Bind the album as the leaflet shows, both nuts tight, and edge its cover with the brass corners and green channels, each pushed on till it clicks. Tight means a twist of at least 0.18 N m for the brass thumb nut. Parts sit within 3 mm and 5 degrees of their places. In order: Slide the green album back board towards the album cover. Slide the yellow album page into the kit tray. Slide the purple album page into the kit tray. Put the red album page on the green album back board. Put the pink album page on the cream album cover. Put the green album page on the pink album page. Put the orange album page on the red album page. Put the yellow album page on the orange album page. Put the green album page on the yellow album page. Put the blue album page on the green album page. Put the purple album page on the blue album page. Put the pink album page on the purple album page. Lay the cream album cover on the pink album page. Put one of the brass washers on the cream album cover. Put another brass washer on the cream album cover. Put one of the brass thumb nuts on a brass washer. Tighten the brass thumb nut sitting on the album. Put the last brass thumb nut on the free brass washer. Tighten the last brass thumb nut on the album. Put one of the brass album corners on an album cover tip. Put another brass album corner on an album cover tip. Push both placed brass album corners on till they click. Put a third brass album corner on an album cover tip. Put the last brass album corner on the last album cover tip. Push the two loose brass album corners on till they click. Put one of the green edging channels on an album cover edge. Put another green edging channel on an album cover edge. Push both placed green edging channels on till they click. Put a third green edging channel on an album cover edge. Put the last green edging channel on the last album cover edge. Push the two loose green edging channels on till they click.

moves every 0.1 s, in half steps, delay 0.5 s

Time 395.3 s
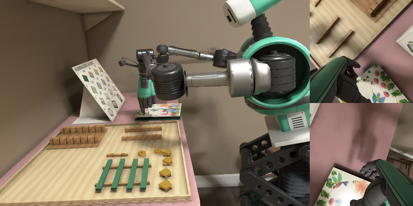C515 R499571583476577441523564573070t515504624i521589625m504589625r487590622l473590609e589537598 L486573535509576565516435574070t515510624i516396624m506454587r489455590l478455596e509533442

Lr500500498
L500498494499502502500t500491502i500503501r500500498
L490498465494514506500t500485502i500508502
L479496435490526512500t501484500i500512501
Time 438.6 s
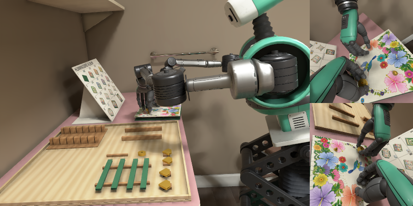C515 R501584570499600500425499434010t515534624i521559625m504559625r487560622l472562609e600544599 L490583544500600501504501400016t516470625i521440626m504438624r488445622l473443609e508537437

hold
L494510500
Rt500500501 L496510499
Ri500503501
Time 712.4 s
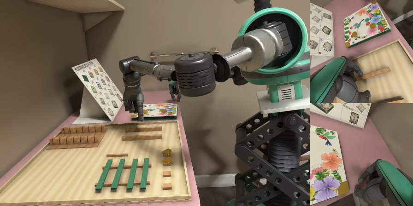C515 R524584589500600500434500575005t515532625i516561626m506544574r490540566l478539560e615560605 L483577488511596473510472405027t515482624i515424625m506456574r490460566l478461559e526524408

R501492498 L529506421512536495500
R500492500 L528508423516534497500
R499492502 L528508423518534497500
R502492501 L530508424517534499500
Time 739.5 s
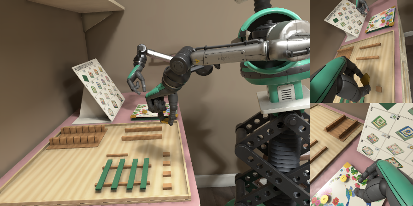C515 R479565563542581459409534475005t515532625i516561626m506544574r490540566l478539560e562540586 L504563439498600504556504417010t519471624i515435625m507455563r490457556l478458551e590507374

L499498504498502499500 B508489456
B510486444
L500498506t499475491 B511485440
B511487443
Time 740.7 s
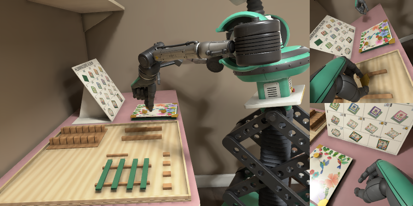C515 R498565607530581449406534499005t515532625i516561626m506544574r490540566l478539560e584540608 L490563481499600503532503405011t516471624i515435625m507455563r490457556l478458551e556507396

hold
hold
R500502500 L500502500
R500518500e495522496 L500516500e496486505
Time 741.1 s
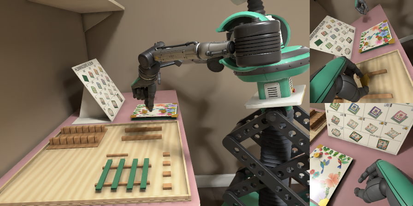C515 R498565607530581449406534499005t515532625i516561626m506544574r490540566l478539560e584540608 L490563480499600503532503405011t516471624i515435625m507455563r490457556l478458551e556507396

R500538500e493550496 L500534500498500499500e495480509
R499554502499500497500e492568498 L499550502e494490513
R497554501e491570501 L497552501e495504515
R498546499e493570502 L499546502e500512513
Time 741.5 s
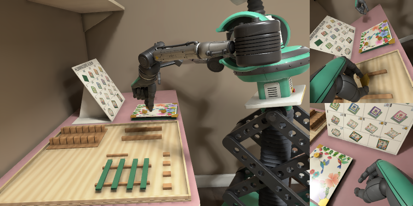C515 R498565607530581450406534499005t515532625i516561626m506544574r490540566l478539560e584540608 L490563480499600503533504406011t516471624i515435625m507455563r490457556l478458551e556507396

R501532498e492566504 L500534500e507518513
R503516499501500503500e489558507 L503520499e513522511
R503498499e492530504 L503504499e513512506
Le506500502
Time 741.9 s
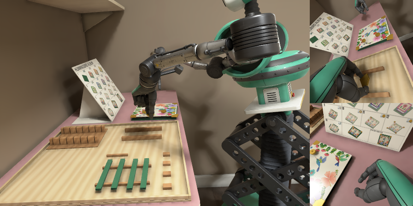C515 R498575607531580449406535499005t515532625i516561626m506544574r490540566l478539560e582552607 L490573480500600503532503405011t516471624i515435625m507455563r490457556l478458551e555504398

hold
hold
hold
L491500543500506500500
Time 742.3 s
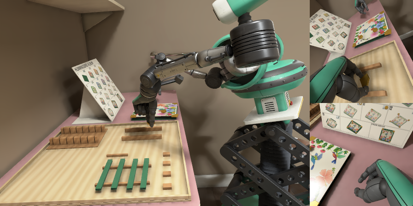C515 R498580607530581449406534499005t515532625i516561626m506544574r490540566l478539560e581564608 L490578480499600503533503405011t516471624i515435625m507455563r490457556l478458551e557508401

L482496584500512500500t501475491i505526490
L478496604500516500500
L478496604500514500500
L480494603502514501500
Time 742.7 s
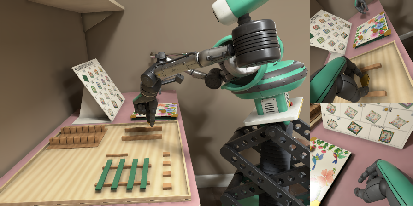C515 R498579606530581450406534499005t515532625i516561626m506544574r490540566l478539560e581564608 L490577480499600503533503406011t516471624i515435625m507455563r490457556l478458551e557508401

L480492603501514503500t510476492i496525489
L478494602499514502500
L478496604499514502500t513476492
L478496604502514501500t513476491i495525488e420560586
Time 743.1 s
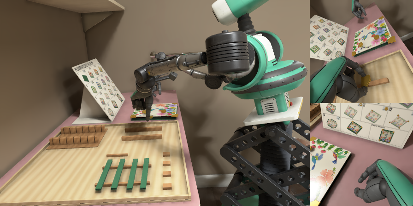C515 R498579607530581449406534499005t515532625i516561626m506544574r490540566l478539560e581564608 L487577497500600503524503403009t510470624i523436626m507455563r490457556l478458551e542512403

L478496602502514501500t513475491e431548592
L478496602501516503500
L478500602501516503500t512475491i493526488
L478502602501514503500t513474491
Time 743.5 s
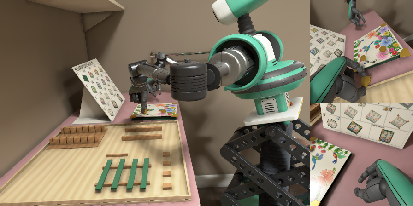C515 R498579606530581450406534499005t515532625i516561626m506544574r490540566l478539560e581564608 L482576522500600503513503401008t510470624i525437626m507455563r490457556l478458551e515533419

L478502602501514503500
L478506604501514503500i499525490
L478508604502514501500t502473490i500523490
L476508604502514501500t499473490i499524489
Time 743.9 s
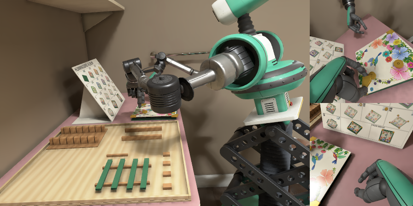C515 R498579606530581450406534499005t515532625i516561626m506544574r490540566l478539560e581564608 L478576542501600503503503400009t513470624i527438625m507455563r490457556l478458551e505540434

L476510602501514503500i498526489e497490610
L476512602503514503500t497474491i504521492e506482613
L476516597503512503500
L483534568501508503500t495475491i504522491
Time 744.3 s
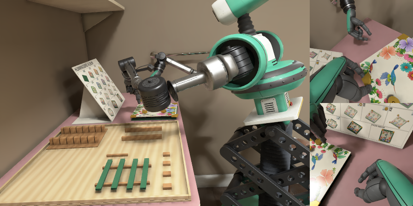C515 R498579607530581449406534499005t515532625i516561626m506544574r490540566l478539560e581564608 L474577567502600503491503400011t525472625i522436626m507455563r490457556l478458551e497546464

L489550536501504503500
L492536512
L496512501
R500498500 L498500499501500503500t496475491i504524491
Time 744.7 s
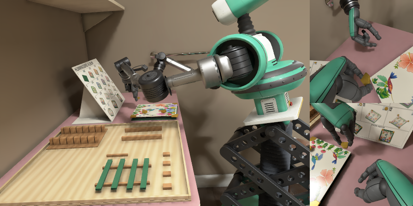C515 R498579607530581449406534499005t515532625i516561626m506544574r490540566l478539560e581564608 L470579586502600503482504402010t526471624i515437625m507455563r490457556l478458551e497544483

hold
hold
hold
L501498498
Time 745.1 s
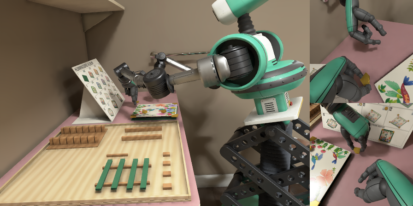C515 R498579607530581449406534499005t515532625i516561626m506544574r490540566l478539560e581564608 L469587594502600503479504402010t523471624i515436625m507455563r490457556l478458551e501544496

L501500496500504500500
L502504492500510500500t498476491i505526490
L505506491500514500500
L506506489500514500500
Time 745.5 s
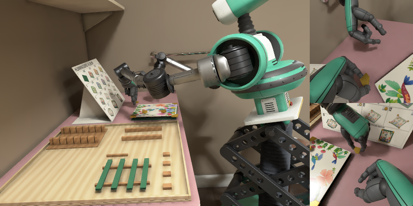C515 R498579607530581449406534499005t515532625i516561626m506544574r490540566l478539560e581563608 L468587594501600504478504402010t520470624i515435625m507455563r490457556l478458551e501544496

L506504489500510500500
L504500493t506476492i499527489
L506500495
L504500495t509476492
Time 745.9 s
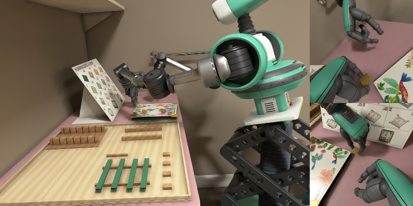C515 R498579607530581449406534499005t515532625i516561626m506544574r490540566l478539560e581563608 L469588593501600504472504404010t516471624i519435626m507455563r490457556l478458551e501545496

L504500495
L504500495
L504500495t508475491i500526489
hold
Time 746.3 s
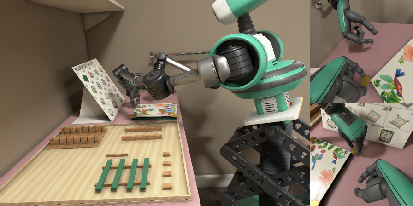C515 R498579607530581449406534499005t515532625i516561626m506544574r490540566l478539560e581563608 L470588591501600504468504405010t512470624i520435626m507455563r490457556l478458551e501545495

hold
Lt508475491i496527488
hold
L499498502
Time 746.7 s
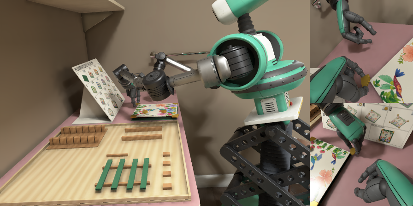C515 R498580607530581449406534499005t515532625i516561626m506544574r490540566l478539560e581563608 L470589590501600504468504405010t515471624i521435626m507455563r490457556l478458551e500546494

L496498505t502474491i505523491
L496498505500494500500t498474491
L498500499500484500500
L499502496500474500500t497475491i502525490
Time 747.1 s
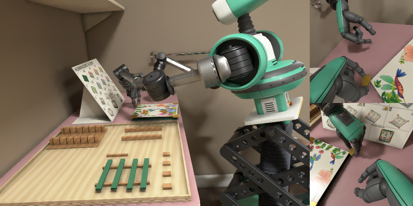C515 R498579607530581449406534499005t515532625i516561626m506544574r490540566l478539560e581563608 L470589590502600503468504405011t521471625i515436625m507455563r490457556l478458551e500546494

L501502496500472500500
L501500496502470501500
L501502496502470501500
L501502498500478500500e494498479
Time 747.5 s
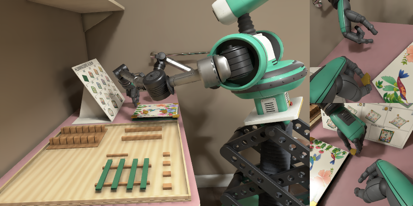C515 R498580607530581449406534499005t515532625i516561626m506544574r490540566l478539560e581563608 L470589591501600503473504404011t522471625i519436625m507455563r490457556l478458551e500546493

L500500500500490500500t498475491
L500498500
hold
hold
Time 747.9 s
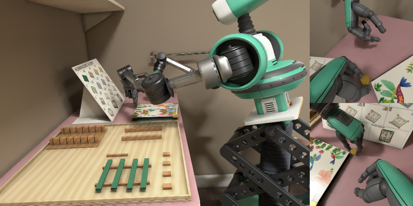C515 R498579607530581449406534499005t515532625i516561626m506544574r490540566l478539560e581563608 L470589590500600504493504400010t521471625i516436625m507455563r490457556l478458551e499548488

L501498498500508500500
L500498500500518500500
L502498501500522500500
L502498501500522500500
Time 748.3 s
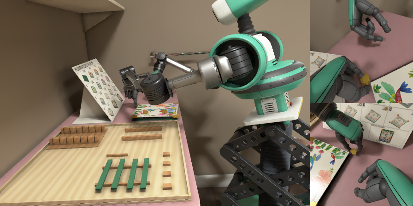C515 R498579607530581449406534499005t515532625i516561626m506544574r490540566l478539560e581564608 L469589590500600504500504400011t519471624i516435625m507455563r490457556l478458551e498547486

L502498501500522500500t499475491
L502498501500522500500
L502498501500520500500
L500498500500518500500
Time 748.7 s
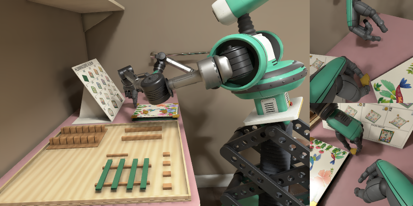C515 R498579607530581449406534499005t515532625i516561626m506544574r490540566l478539560e581564608 L470589590500600504489504401011t519471624i516435625m507455563r490457556l478458551e499547488

L502496501500512500500
hold
hold
hold
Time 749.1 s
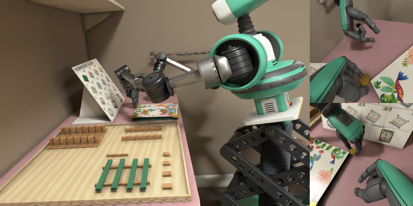C515 R498579607530581449406534499005t515532625i516561626m506544574r490540566l478539560e581564608 L470589590501600504474504404011t517471624i516435625m507455563r490457556l478458551e500547492

L500500500
L500502500
hold
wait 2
L503498499
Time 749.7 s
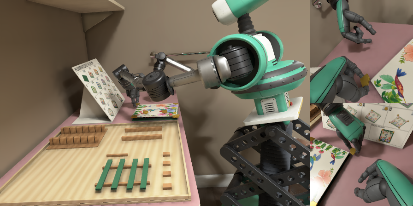C515 R498579607530581449406534499005t515532625i516561626m506544574r490540566l478539560e581564608 L470589590502600504469504405011t517471624i516435625m507455563r490457556l478458551e500546494

L503498497
hold
L501500496
L501500496
L503500497
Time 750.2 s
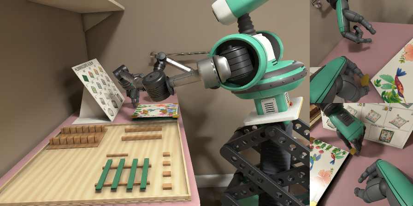C515 R498579607530581449406534499005t515532625i516561626m506544574r490540566l478539560e581564608 L470589590502600504469504405011t517471624i516435625m507455563r490457556l478458551e500546494

hold
L501498498
hold
hold
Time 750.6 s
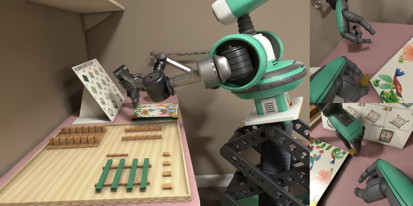C515 R498579607530581449406534499005t515532625i516561626m506544574r490540566l478539560e581564608 L471589589502600504469504405011t517471624i516435625m507455563r490457556l478458551e500547493

L503498499
L503500497
L503500497
L503500497
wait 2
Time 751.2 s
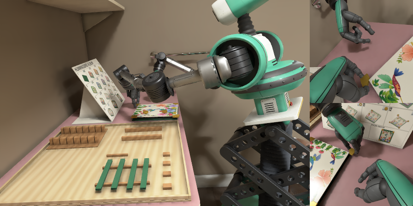C515 R498579607530581449406534499005t515532625i516561626m506544574r490540566l478539560e581564608 L471589589502600504469504405011t517471624i516435625m507455563r490457556l478458551e500547492

Lt500475491
hold
hold
L503498497
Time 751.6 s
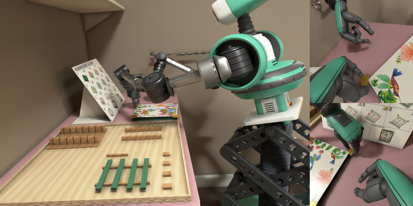C515 R498579607530581449406534499005t515532625i516561626m506544574r490540566l478539560e581564608 L471589589501600504469504405011t516471624i516435625m507455563r490457556l478458551e500547491

L506498494
L509498492t504475491
L509500492
hold
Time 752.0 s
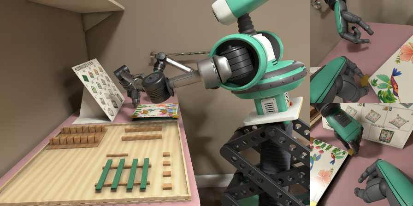C515 R498579607530581449406534499005t515532625i516561626m506544574r490540566l478539560e581564608 L471589589502600504469504405011t515471624i516435625m507455563r490457556l478458551e500547491

L503500499500502500500
hold
Lt506475492
hold
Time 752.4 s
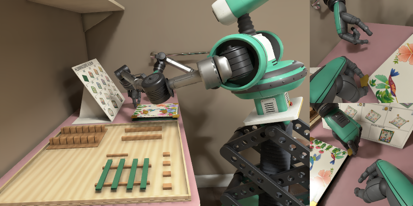C515 R498579607530581449406534499005t515532625i516561626m506544574r490540566l478539560e581564608 L473589587501600504469504405010t513471624i516435625m507455563r490457556l478458551e499548489

L500498500
hold
hold
L503498499
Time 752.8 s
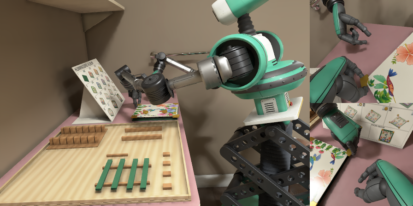C515 R498580607530581449406534499005t515532625i516561626m506544574r490540566l478539560e581564608 L473589587501600504468504405010t513471624i516435625m507455563r490457556l478458551e499548489

hold
L503498499
L503496499
L501498498
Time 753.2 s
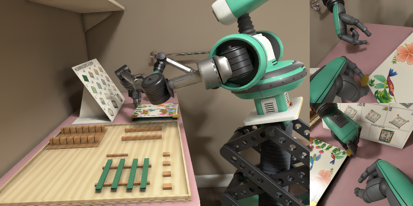C515 R498580607530581449406534499005t515532625i516561626m506544574r490540566l478539560e581564608 L473589587501600504468504405011t515471625i516436625m507455563r490457556l478458551e499548489

L501498498
hold
hold
Lt502480493i502519493
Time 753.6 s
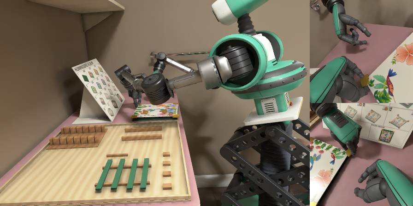C515 R498579607530581449406534499005t515532625i516561626m506544574r490540566l478539560e581564608 L473589587501600504468504405011t516471625i516436625m507455563r490457556l478458551e499548488

Lt501493498i501507498
Lt500501500i500499500
Lt500501500i501499500
Lt500502500i500499500
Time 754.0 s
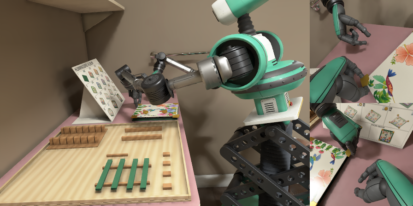C515 R498579607530581449406534499005t515532625i516561626m506544574r490540566l478539560e581564608 L473589587501600504468504405011t516471625i516436625m507455563r490457556l478458551e499548488

Lt500502500i500498500
Lt500506500i500495500m500500502r500501501l500501501
Lt499505500i500494500m500501506r500503503
Lt499503500i499497500m500502507r500502506l501502505
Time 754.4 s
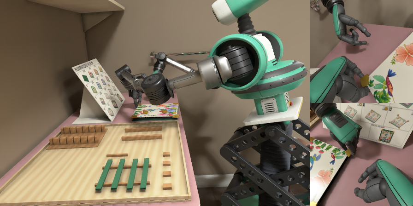C515 R498579607530581449406534499005t515532625i516561626m506544574r490540566l478539560e581564608 L473589587501600504468504405014t516473625i516433626m507455563r490457556l478458551e499548488

Lm500501507r500501504l501501504
Lm500500506r500500503l501502504
Lr500499504l501502503
hold
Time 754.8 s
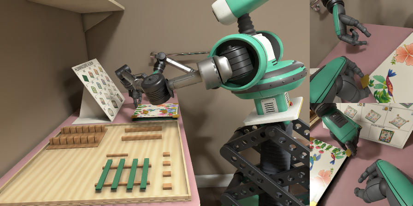C515 R498579607530581449406534499005t515532625i516561626m506544574r490540566l478539560e581564608 L473589587501600504468504405019t516477625i516430626m507455564r490458556l478459551e499548488

Lr500499503l500500502
Lr500500502
R499498497502498501500 L500494500t500496500i500504500l500499502
R488496492506490506500e495488503 L501472498t499490500i500509500r500501501
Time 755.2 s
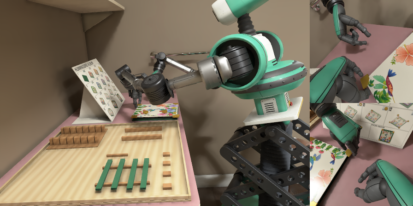C515 R498579607530581449406534499005t515532625i516561626m506544574r490540566l478539560e581564608 L473589587501600504468504405021t515479625i515428626m507457573r490460562l479461556e499548488

R475492486510480514500e491478508 L507452492t500496499i501504499
R470490482512476516500e489474509 L533450462503508503500t501488497i502512497m500500499r500500498l500499499
R469492480512476516500e487476507 L557464432505516504500t500496500i500505500m500500501r499500500l500499500e488504412
R467490479513476519500e485478500 L568472417505520504500t500498501i499501501r500500501l501500500
R469490480513474519500e486478498 L573476414504520501500t499500501i499499501r500500501l500500501
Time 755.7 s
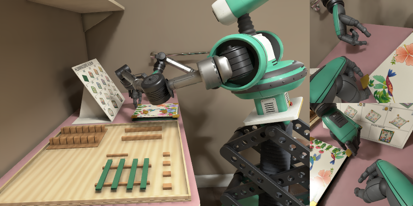C515 R498579606530582451406534498005t515532625i516561626m506544574r490540566l478539560e580563608 L473588587501600504468504405019t515477625i515430626m507457574r490459566l479461559e499547488

R470492482513476519500e487478500 L575480415502520501500t500493498i501508498m500500499r500500499l500500499
R469496484511476518500e487482496 L575488415499522502500t500499500i500501500m499500500r500500499l500501500
R468498482511476518500 L575494415497524501500t501494498i501505498m500500499l500500499
R468502482514476517500 L575500415496524501500t500503501i500496501m500500501r500500501l500500501
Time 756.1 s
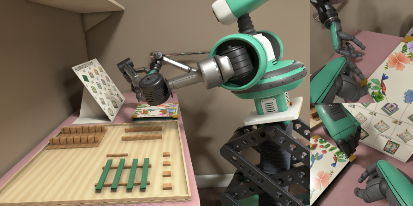C515 R491578603528589463404523484005t515532625i516561626m506544574r490540566l478539560e577557609 L481578577499600507461506408004t516467624i516439625m507457574r490460565l479460559e497547472

R468504482514476517500 L573506414496524501500
R470508482513476519500 L573514414494524500500
R471512480513476519500 L573520416492524498500i499499501
R470514482513476519500 L572524418490526497500
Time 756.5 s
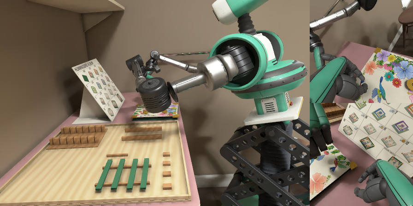C515 R484577600521595477406513468005t515532625i516561626m506544574r490540566l478539560e574553608 L496574559498600509448507415000t515465624i516442625m506457574r490460565l479461559e499547454

R470516482512476516500 L569528419490526497500
R473518485512478516500 L566530424490524497500
R482512490507486511500 L542520452492514498500
L516506482
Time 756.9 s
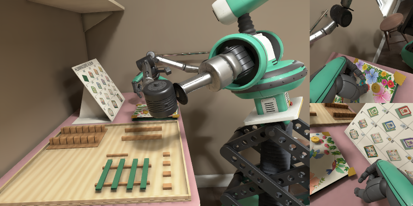C515 R477579596512599490412506452005t515532625i516561626m506544574r490540566l478539560e570551604 L511576541497600507434503425004t515467624i516439625m506457575r490460566l478461560e504545438

L503500499499502497500
hold
hold
hold
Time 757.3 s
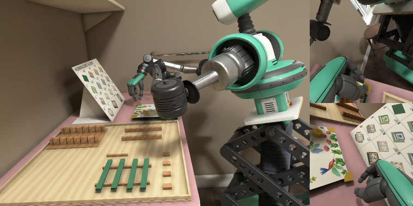C515 R471582594502600499420501440005t515532625i516561626m506544574r490540566l478539560e568551601 L523581526499600502423500436004t515467624i515439626m506457575r490460566l478461560e509542429

hold
hold
R503498499
hold
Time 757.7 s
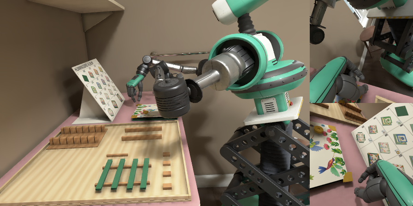C515 R470583593501600500422500438005t515532625i516561626m506544574r490540566l478539560e568551601 L525582523500600500422500438004t515467624i515439626m506457575r490460566l478461560e510542428

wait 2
R496518492500498500500 L497520503500498500500
R493534483 L492540506e499506502
R498528479 L488534511
R506510481 L487516515
